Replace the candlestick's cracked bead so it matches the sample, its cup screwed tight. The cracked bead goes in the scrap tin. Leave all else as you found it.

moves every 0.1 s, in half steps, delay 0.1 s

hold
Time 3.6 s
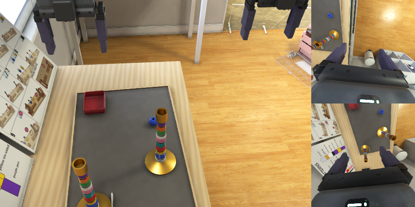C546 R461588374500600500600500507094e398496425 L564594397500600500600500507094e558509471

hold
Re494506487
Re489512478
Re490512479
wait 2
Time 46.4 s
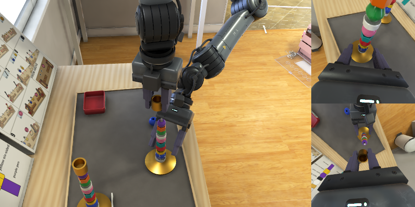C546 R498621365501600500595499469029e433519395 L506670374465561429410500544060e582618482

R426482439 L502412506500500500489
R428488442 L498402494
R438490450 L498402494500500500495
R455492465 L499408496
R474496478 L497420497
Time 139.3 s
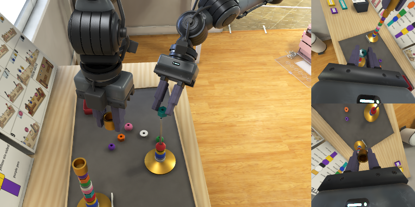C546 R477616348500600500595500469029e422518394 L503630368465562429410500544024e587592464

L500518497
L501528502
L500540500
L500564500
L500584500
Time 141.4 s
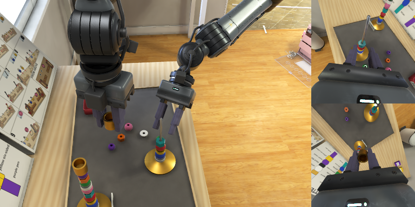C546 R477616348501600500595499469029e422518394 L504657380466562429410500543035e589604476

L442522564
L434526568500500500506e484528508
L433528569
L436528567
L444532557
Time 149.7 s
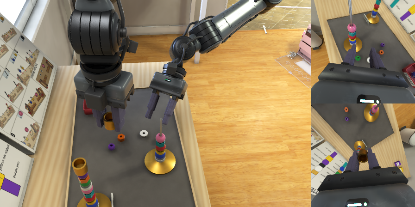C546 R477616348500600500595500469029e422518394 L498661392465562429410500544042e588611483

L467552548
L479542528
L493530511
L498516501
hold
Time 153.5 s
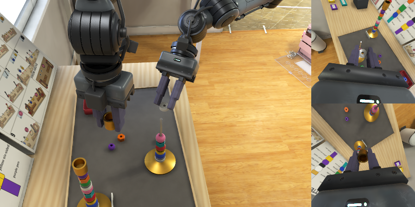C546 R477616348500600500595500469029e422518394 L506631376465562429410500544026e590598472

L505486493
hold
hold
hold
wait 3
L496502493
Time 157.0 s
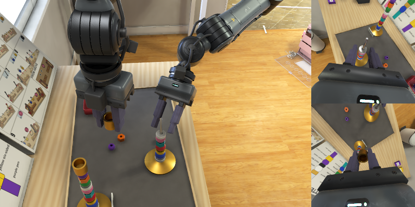C546 R477616348500600500595500469029e422518394 L505648374466562429410500544036e588605475

L505544556500500500505
L496560555
L494568555500500500503
L494570546
L494564534
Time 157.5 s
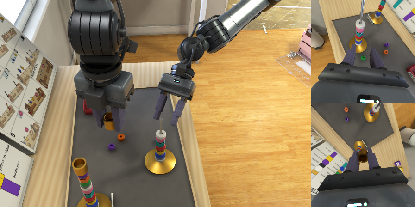C546 R477616348500600500595500469029e422518394 L506662389466562429410500544043e590611488

L497548518
L499530506
L501514502
hold
hold
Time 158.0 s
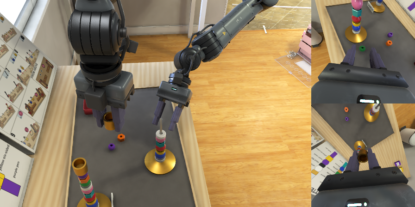C546 R477616348500600500595500469029e422518394 L505672393466562429410500544043e589614490

hold
hold
L495504491
L492512484
L488522473
L486530470500500503490
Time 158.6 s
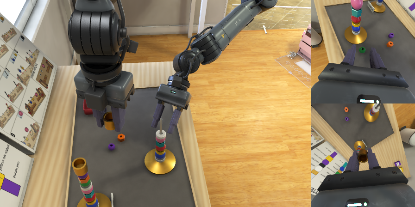C546 R477616348500600500595500469029e422518394 L504674389466562429410500544043e586615487

L489528478
L495522491500500500500
L500514500
hold
hold
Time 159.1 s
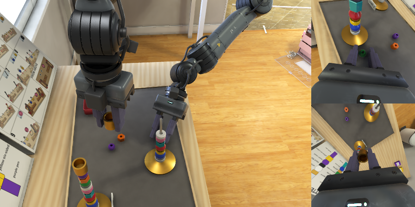C546 R477616348500600500595500469029e422518394 L502679386465561429410500544033e583618485

L502500499500500500482
hold
L500500500
hold
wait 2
L500490500
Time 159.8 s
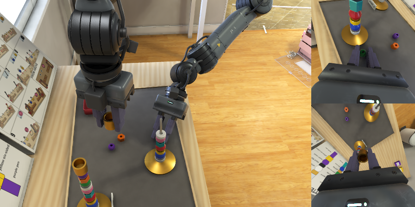C546 R477616348500600500595500469029e422518394 L502679386465561429410500544024e583618485

L500476500
L502454499
L502436496
L502420490
L504412486
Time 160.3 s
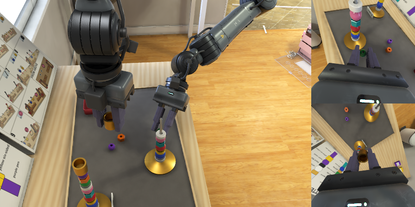C546 R477616348500600500595500469029e422518394 L503665386465561429410500544024e587613484

L507410481
L509412474e514458467
L510412471
L508412472
L508420478
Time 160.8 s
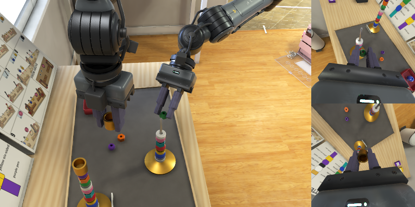C546 R477616348500600500595500469029e422518394 L505640379465561429410500544024e590602476

L507434481
L506454485
L504470489
hold
L499496498
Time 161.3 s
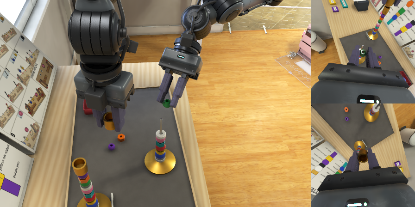C546 R477616348500600500595500469029e422518394 L506629376465561429410500544024e591596471

hold
hold
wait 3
L498502494
L494502484
L488504473
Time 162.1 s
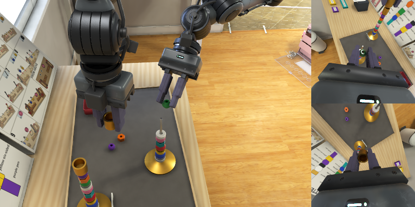C546 R477616348500600500595500469029e422518394 L506629374465561429410500544024e590596470

L485504466
L486504470
L490504482
L496510493
L499518498
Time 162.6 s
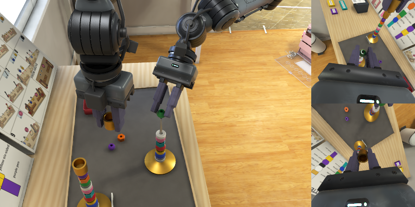C546 R477616348500600500595500469029e422518394 L503631368465561429410500544024e585597465

L500528500
L500536500
L500548500
L500558500
L500546500
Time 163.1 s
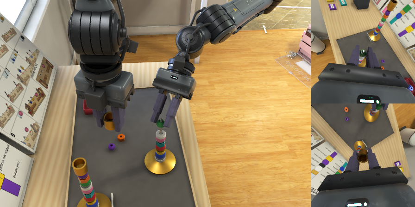C546 R477616348500600500595500469029e422518394 L503643368465562429410500544024e584602468

L501526502500500500510
L502512499
hold
hold
hold
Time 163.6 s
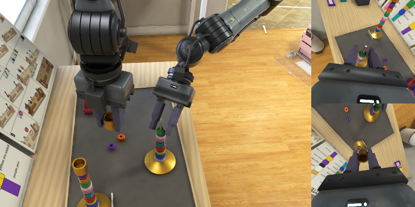C546 R477616348500600500595500469029e422518394 L503646368465562429410500544034e584604469

hold
L505496512
L511494525
L516494541
L510498552500500500503
L484514550
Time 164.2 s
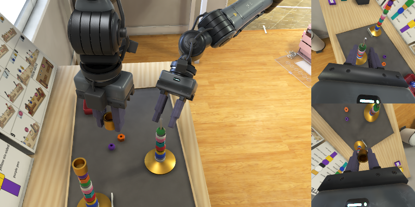C546 R477616348501600500595500469029e422518394 L505645376465561429410500544034e589603475

L457532542500500500505
L433546538
L424554540
L422556541
L425556542499500498504
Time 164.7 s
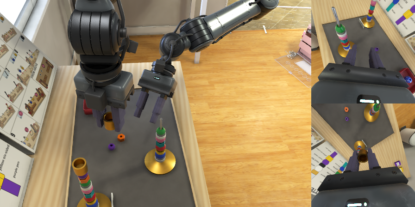C546 R477616348500600500595500469029e422518394 L488658388465562429410500544039e581613476

L431558536
L445556531
L467544520
L488532507
L498518501
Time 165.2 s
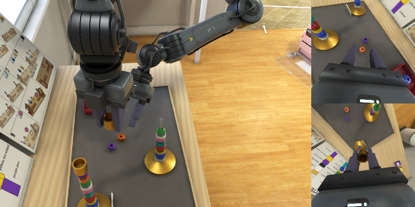C546 R477616348500600500595500469029e422518394 L476671394466561429410500544043e573621475

hold
L500500500
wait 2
L496506493
L492512484
L485522473
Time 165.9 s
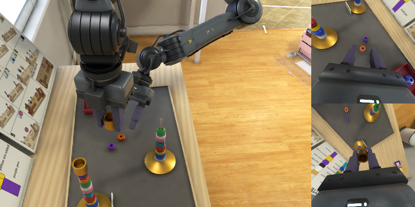C546 R477616348500600500595500469029e422518394 L475673393466561429410500544043e572621475

L484530469501500502490
L489530481
L496522493
L500512500
L500504500
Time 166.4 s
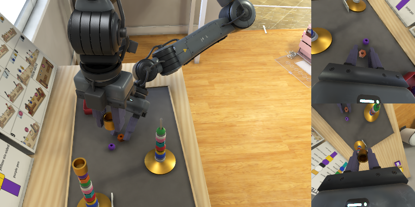C546 R477616348500600500595500469029e422518394 L473679388465562429410500544033e567623472

hold
L500500500499500498479
hold
hold
hold
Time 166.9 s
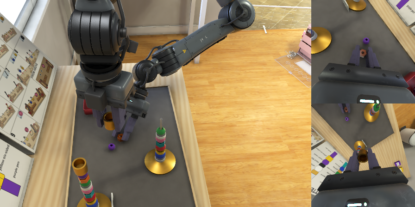C546 R477616348500600500595500469029e422518394 L472679388466561429410500544022e567623472

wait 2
L502490499
L502476499
L502454499
L506434498
L519422492
